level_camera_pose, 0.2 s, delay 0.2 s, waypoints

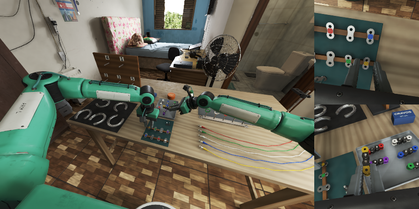R 89 428 491, -70 60 38, 47 -1 88, 14. L -49 476 397, 0 100 0, -95 0 32, 26. Camera 516, 0 63 78, 100 0 0
R522607373430560538547499588014 L488619349500600500405500532026

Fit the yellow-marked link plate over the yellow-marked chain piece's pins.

R530605379433560543554499584000 L488620349500600500405500532026
